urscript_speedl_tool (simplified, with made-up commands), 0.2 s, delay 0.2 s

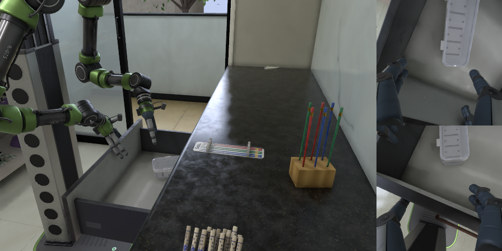R -285 595 1099, 49 86 14, 23 3 -97, 115, tips 0 -67 146, 12 65 146, -12 67 147. L -156 572 1148, 20 98 -8, 15 -11 -98, 122, tips 0 70 146, 12 -69 146, -12 -69 146. Base. Camera 727, 0 42 91, 100 1 0

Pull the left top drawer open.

right: speedl(in_tool([-0.067, -0.030, -0.033, 0.05, -0.22, -0.12]), a=5)
right: rq_move(46)
right: set_thumb([0.000, -0.003, 0.000])
right: set_index([0.000, -0.028, 0.010])
right: set_middle([0.000, -0.003, -0.001])
left: speedl(in_tool([0.002, 0.002, 0.002, 0.00, 0.00, 0.00]), a=5)
left: rq_move(8)
left: set_thumb([0.000, 0.000, 0.000])
left: set_index([0.000, 0.000, 0.000])
left: set_middle([0.000, 0.000, 0.000])
set_base([0.000, 0.000, 0.00])
